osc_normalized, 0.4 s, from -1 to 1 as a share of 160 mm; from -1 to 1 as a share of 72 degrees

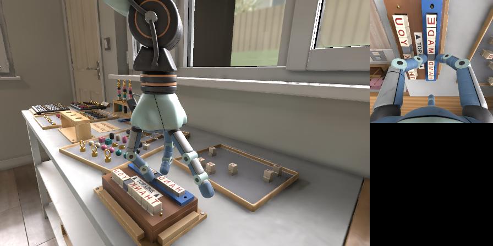R 386 -369 822, 1 0 -100, 86 -51 0, 84, tips 0 -19 147, 17 9 147, -97 56 127. Base. Camera 185 -632 1003, 68 69 -25, 71 -70 2

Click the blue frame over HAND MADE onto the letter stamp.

[0.001, 0.003, -0.062, 0.000, 0.000, -0.003, -0.19, 0.000, -0.006, -0.001, 0.000, 0.000, 0.000, 0.000, 0.000, 0.000, 0.000, 0.000, 0.000]
